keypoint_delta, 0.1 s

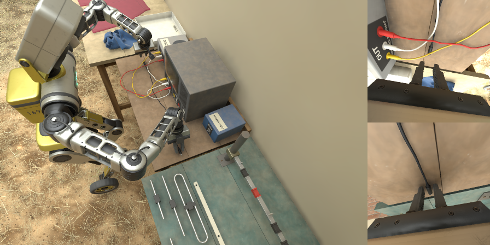R 46 917 380, 16 90 -40, 93 0 36, 22. L -182 850 962, -16 91 39, -93 0 -37, 22. Base. Camera 1732, 6 86 50, 100 -7 0

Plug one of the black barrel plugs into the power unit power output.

R500501500520500508480500492 L500500500 B500500500
